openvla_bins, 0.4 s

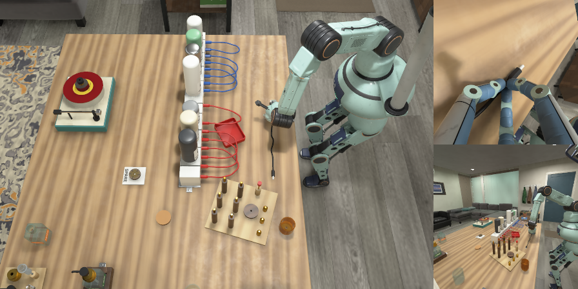R 250 -154 1763, -1 -21 98, 86 -50 -9, 3, tips 0 -9 148, 9 5 147, -8 6 149. Base. Camera 1469, 0 -50 -87

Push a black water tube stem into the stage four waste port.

128 114 105 128 128 128 0 128 126 128 124 125 128 127 129 128 128 128 128
